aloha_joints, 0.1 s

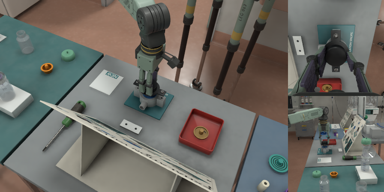R joints 36 101 -83 108 -77 93 -36, 671 157 92, 0 1 -100, -95 -33 0, 48. Torso joints 617. Camera 1087 562 734, -44 -46 -77, -74 68 2
[0.624, 1.757, -1.442, 1.878, -1.352, 1.630, -0.630, 0.40, 0.617]

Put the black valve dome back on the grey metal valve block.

[0.624, 1.743, -1.461, 1.891, -1.370, 1.614, -0.623, 0.32, 0.617]
